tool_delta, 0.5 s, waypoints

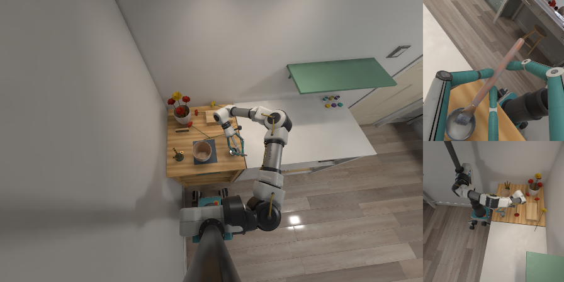R 201 897 320, 50 52 -69, -80 -2 -60, 30, tips 0 -5 198, 25 15 199, -26 14 200. Base. Camera 1853, 0 91 42, 100 0 0

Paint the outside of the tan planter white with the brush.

R552545488518478482498t500518492i498487498m501487498 B500500500
